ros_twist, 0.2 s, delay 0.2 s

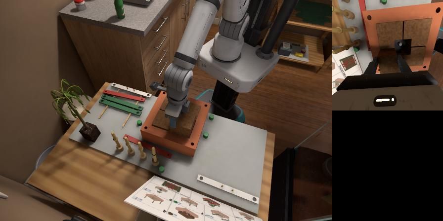R 555 118 167, 1 0 -100, -91 -41 -1, 55. Camera 857 387 797, -39 -42 -82, -72 70 -1

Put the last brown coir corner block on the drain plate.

twist: {linear: {x: 0.001, y: 0.007, z: -0.093}, angular: {x: 0.00, y: 0.00, z: 0.00}}
gripper: {position: 0.045}
